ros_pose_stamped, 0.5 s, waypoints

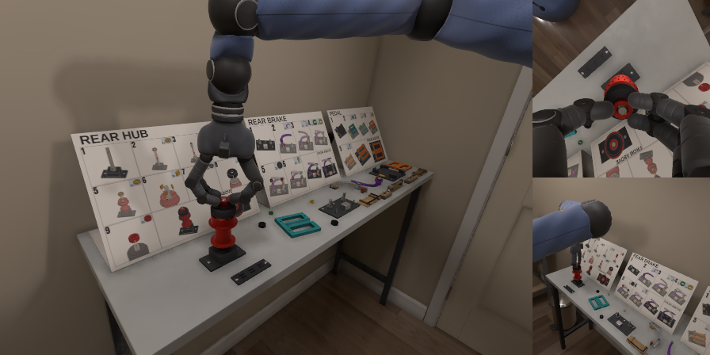R 819 -287 147, 3 0 -100, 91 41 3, 17, tips 0 -21 158, 15 18 159, -15 19 160. Base. Camera 548 162 421, 34 -86 -38, -92 -39 7
pose: {position: {x: 0.8187, y: -0.2871, z: 0.1468}, orientation: {x: 0.544, y: 0.839, z: 0.007, w: 0.015}}
gripper: {position: 0.0166}
thumb: {thumb_x: 0.0000, thumb_y: -0.0206, thumb_z: 0.1578}
index: {index_x: 0.0152, index_y: 0.0176, index_z: 0.1595}
middle: {middle_x: -0.0152, middle_y: 0.0193, middle_z: 0.1600}
base: {forward: 0.0000, left: 0.0000, turn_left: 0.000}

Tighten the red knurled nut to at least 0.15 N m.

pose: {position: {x: 0.8193, y: -0.2871, z: 0.1450}, orientation: {x: 0.829, y: 0.559, z: -0.002, w: 0.014}}
gripper: {position: 0.0020}
thumb: {thumb_x: 0.0000, thumb_y: -0.0131, thumb_z: 0.1543}
index: {index_x: 0.0152, index_y: 0.0106, index_z: 0.1555}
middle: {middle_x: -0.0152, middle_y: 0.0104, middle_z: 0.1560}
